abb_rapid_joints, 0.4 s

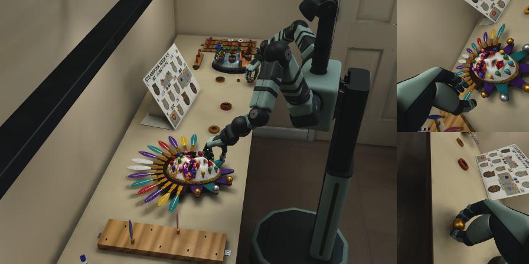R joints 124 65 -10 65 -23 -52 -96, 423 -542 31, 1 -1 -100, 62 78 0, 19, tips 13 23 104, 20 55 105, 6 55 105, -8 34 53. L joints 158 10 -70 123 -57 -17 -49, 353 437 241, 0 1 -100, -98 18 0, 27, tips 13 -20 104, 18 -58 105, 3 -59 105, -10 -59 102. Torso joints 773. Base. Camera 21 1615 1249, 26 -76 -59, -95 -31 -1
T_ROB_R: MoveAbsJ [123.6,64.7,-9.8,64.7,-22.7,-52.0,-95.9], vmax, fine, tool0;
T_ROB_R: g_MoveTo 18.7;
T_ROB_R: Set_thumb [12.6,23.4,104.1];
T_ROB_R: Set_index [20.1,54.5,105.2];
T_ROB_R: Set_middle [5.6,54.9,104.8];
T_ROB_R: Set_ring [-8.2,33.9,52.9];
T_ROB_L: MoveAbsJ [158.4,9.8,-69.9,122.9,-56.8,-17.3,-48.9], vmax, fine, tool0;
T_ROB_L: g_MoveTo 26.6;
T_ROB_L: Set_thumb [12.6,-19.6,104.3];
T_ROB_L: Set_index [17.6,-58.4,105.3];
T_ROB_L: Set_middle [3.0,-59.1,104.9];
T_ROB_L: Set_ring [-10.4,-59.0,102.0];
Set_torso [772.5];
Set_base [0.0,0.0,0.0];

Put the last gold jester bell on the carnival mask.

T_ROB_R: MoveAbsJ [143.5,56.1,-24.9,89.2,-19.4,-34.6,-90.5], vmax, fine, tool0;
T_ROB_R: g_MoveTo 3.9;
T_ROB_R: Set_thumb [13.2,31.0,102.1];
T_ROB_R: Set_index [19.0,48.9,104.4];
T_ROB_R: Set_middle [5.5,50.5,104.0];
T_ROB_R: Set_ring [-8.2,33.9,51.4];
T_ROB_L: MoveAbsJ [158.4,9.9,-69.9,122.8,-56.8,-17.3,-48.8], vmax, fine, tool0;
T_ROB_L: g_MoveTo 26.3;
T_ROB_L: Set_thumb [12.6,-19.3,104.3];
T_ROB_L: Set_index [17.6,-58.9,105.3];
T_ROB_L: Set_middle [3.0,-59.2,104.8];
T_ROB_L: Set_ring [-10.3,-59.1,102.6];
